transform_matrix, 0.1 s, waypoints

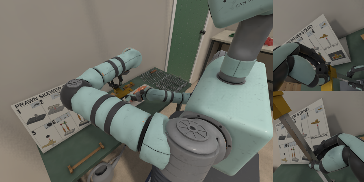R 458 -19 153, 20 93 -31, 98 -21 0, 7, tips 13 30 105, 21 50 105, 6 50 105. L 458 -14 299, 0 0 -100, -95 -32 0, 21, tips 12 -22 104, 21 -54 106, 6 -56 105. Base. Camera 38 400 727, 44 -64 -63, -83 -56 -2
right matrix: 0.063 0.977 0.203 0.458 0.303 -0.213 0.929 -0.019 0.951 0.003 -0.310 0.153; gripper: 0.007; thumb: 0.013 0.030 0.105; index: 0.021 0.050 0.105; middle: 0.006 0.050 0.105
left matrix: 0.316 -0.949 0.003 0.458 -0.949 -0.316 0.000 -0.014 0.001 -0.003 -1.000 0.299; gripper: 0.021; thumb: 0.012 -0.022 0.104; index: 0.021 -0.054 0.106; middle: 0.006 -0.056 0.105
base: 0.000 0.000 0.000

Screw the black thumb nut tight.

right matrix: 0.063 0.977 0.204 0.458 0.302 -0.213 0.929 -0.020 0.951 0.003 -0.309 0.154; gripper: 0.000; thumb: 0.016 0.048 0.098; index: 0.019 0.043 0.102; middle: 0.005 0.041 0.101
left matrix: 0.314 -0.949 0.001 0.457 -0.949 -0.314 0.002 -0.014 -0.002 -0.002 -1.000 0.299; gripper: 0.005; thumb: 0.013 -0.029 0.103; index: 0.020 -0.050 0.105; middle: 0.006 -0.054 0.104
base: 0.001 0.000 0.001
